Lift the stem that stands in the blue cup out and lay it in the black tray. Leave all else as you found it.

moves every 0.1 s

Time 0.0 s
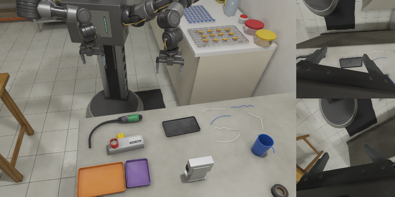C546 R422695503500600500599500488110e367603488 L531681465500600500599500488110e557594519

hold
B500500502
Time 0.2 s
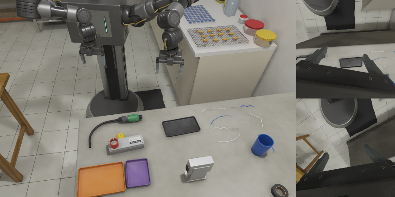C546 R422695503500600500599500488110e367603488 L531681465500600500599500488110e557594519

B500500509
B500500518
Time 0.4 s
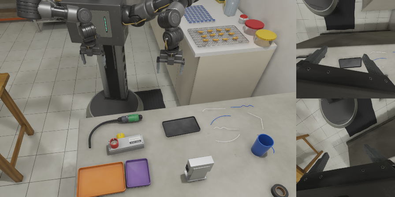C546 R424695503500600500599500489110e368603487 L532681467500600500599500489110e558594520

B500500527
L502500501 B500500535
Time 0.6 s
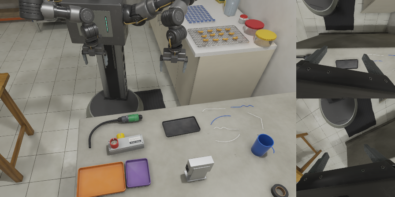C546 R427695503500600500600500494110e371603485 L538681472500600500600500494110e560594525

B500500543
B500500550
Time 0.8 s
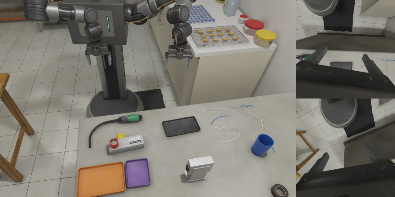C546 R433695503500600500600500500110e378603482 L545681480500600500600500500110e563594534

L500500501 B500500557
B500500564
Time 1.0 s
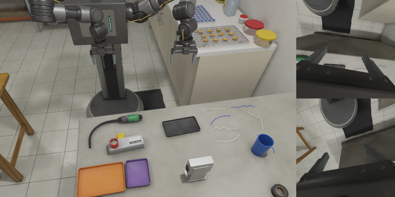C546 R440695504500600500600500509110e386603479 L554681491500600500600500509110e567594546

R501500501 B500500569
B500500574
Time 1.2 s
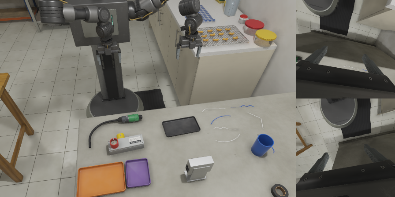C546 R448695506500600500598500520110e397603475 L563681506500600500598500520110e570594561

L500499501 B500500577
B500500579
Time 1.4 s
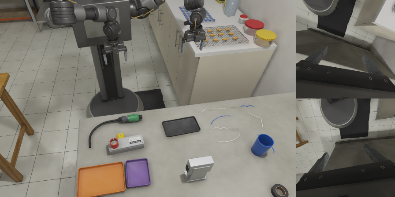C546 R457695510500600500595500531110e410603473 L571681523500600500595500531110e571594578

B500500582
L500500501 B500500582
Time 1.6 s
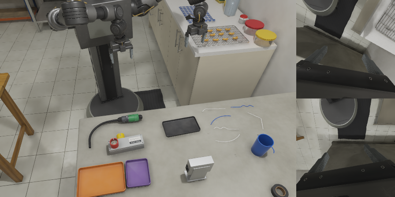C546 R465695514500600500590500543110e423603472 L577681541500600500590500543110e571594596

B500500583
B500500581
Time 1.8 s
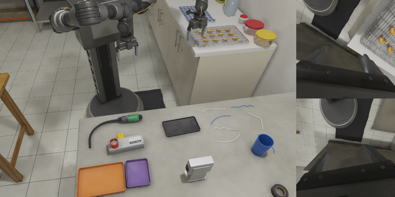C546 R474695520500600500584500554110e437603473 L581681561500600500584500554110e568594614

B500500580
B500500578
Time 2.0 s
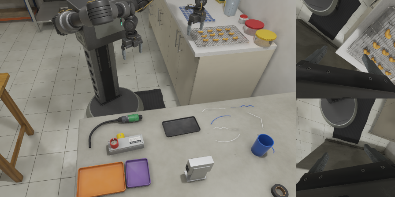C546 R481695526500600500577500563110e450603475 L583681580500600500577500563110e563594631

B500500574
B500500568
